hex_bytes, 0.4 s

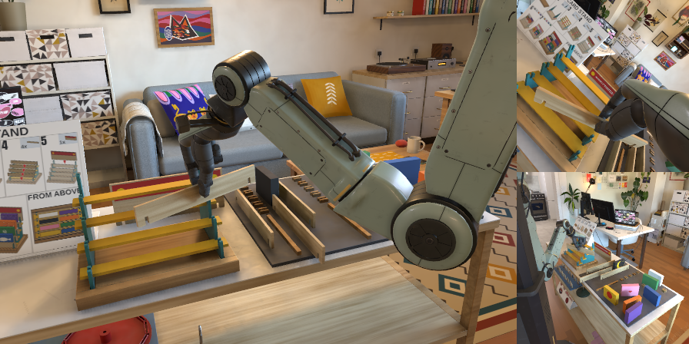R -122 298 730, -4 100 8, -56 -9 82, 0, tips 19 47 149, 22 66 151, 8 54 76, -13 51 67. Base. Camera 469, -1 35 94, 100 4 0

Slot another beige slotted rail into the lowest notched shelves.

C147668B47D67D5B2FFFF800800800800800800800800800800800800800800800
